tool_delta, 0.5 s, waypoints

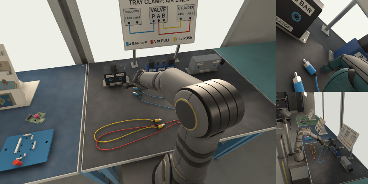R 20 543 483, 0 100 0, 15 0 99, 80, tips 12 -8 104, 18 82 106, 3 87 105. Base. Head -12 49. Camera 555, 0 75 66, 100 0 0

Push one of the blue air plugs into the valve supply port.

R508491500500500500498t502501500i500503498m500500500
